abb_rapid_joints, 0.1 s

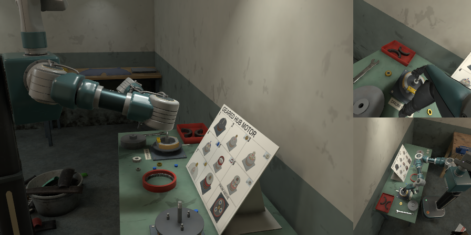R joints 73 30 -88 122 35 -91 108, 485 30 128, 6 22 -97, 97 -24 0, 96, tips 15 -10 124, 24 103 125, 6 104 125, -10 40 66, -22 39 59. Torso joints 735. Base. Camera -41 -1104 585, 47 82 -32, 87 -50 1
MoveAbsJ [73.4,30.3,-87.9,121.6,35.3,-90.5,108.0], vmax, fine, tool0;
g_MoveTo 96.0;
Set_thumb [15.2,-10.4,123.6];
Set_index [23.6,102.6,125.4];
Set_middle [5.9,104.1,125.3];
Set_ring [-9.5,39.9,65.6];
Set_little [-21.7,39.1,59.3];
Set_torso [735.4];
Set_base [0.0,0.0,0.0];

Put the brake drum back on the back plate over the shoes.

MoveAbsJ [74.4,30.2,-90.0,121.2,36.0,-85.2,101.7], vmax, fine, tool0;
g_MoveTo 89.0;
Set_thumb [15.2,-2.4,125.6];
Set_index [23.6,101.6,125.4];
Set_middle [5.9,103.1,125.3];
Set_ring [-9.5,40.9,63.6];
Set_little [-20.7,39.1,57.3];
Set_torso [736.2];
Set_base [0.0,-0.1,0.0];
